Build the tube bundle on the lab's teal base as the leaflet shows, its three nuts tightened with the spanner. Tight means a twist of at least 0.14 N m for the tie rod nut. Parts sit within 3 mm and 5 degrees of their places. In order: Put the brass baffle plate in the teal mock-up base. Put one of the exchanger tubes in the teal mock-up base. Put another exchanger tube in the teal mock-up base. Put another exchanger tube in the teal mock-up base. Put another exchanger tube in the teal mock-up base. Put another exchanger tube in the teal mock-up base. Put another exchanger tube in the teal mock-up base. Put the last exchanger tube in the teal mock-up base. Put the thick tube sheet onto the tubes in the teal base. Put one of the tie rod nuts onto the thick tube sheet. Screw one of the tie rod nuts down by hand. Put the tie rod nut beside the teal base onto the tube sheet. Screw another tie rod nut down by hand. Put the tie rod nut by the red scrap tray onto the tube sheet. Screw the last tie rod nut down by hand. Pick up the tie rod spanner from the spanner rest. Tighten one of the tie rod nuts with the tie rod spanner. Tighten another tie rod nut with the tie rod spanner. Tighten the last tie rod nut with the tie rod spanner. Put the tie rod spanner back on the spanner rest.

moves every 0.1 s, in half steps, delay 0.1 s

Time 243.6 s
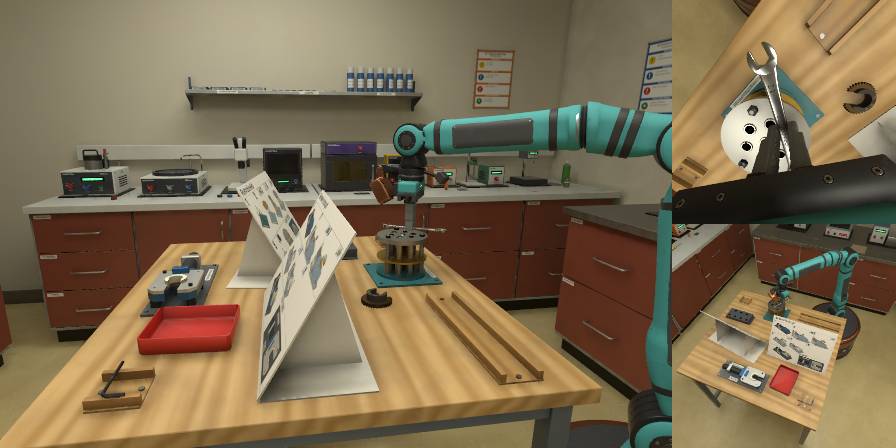C514 R549567510500600500456500410012

R502512483
hold
hold
hold
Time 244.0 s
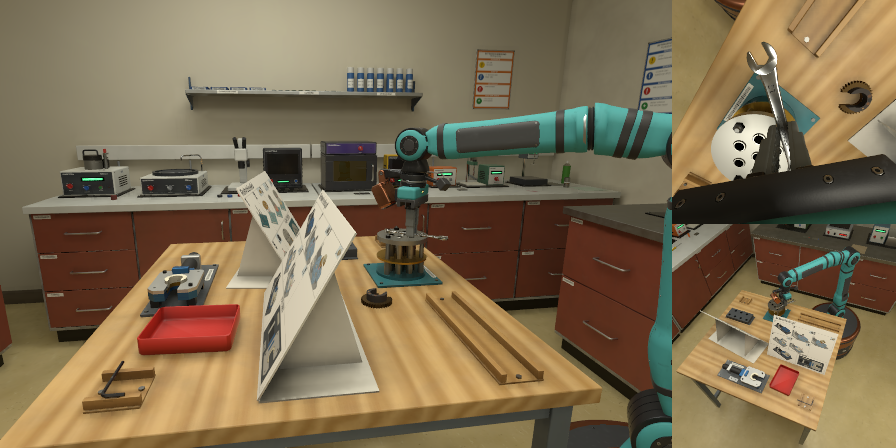C514 R549570506500600500450500414012

R502502499505500497500
R503508501510500494500
R503512501
R503512501
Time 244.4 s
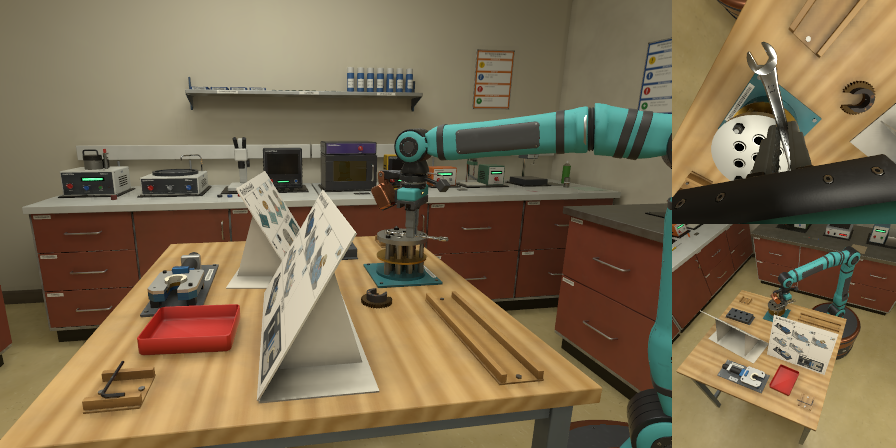C514 R549571506502600503450503414012

R502508499503500498500
hold
hold
hold
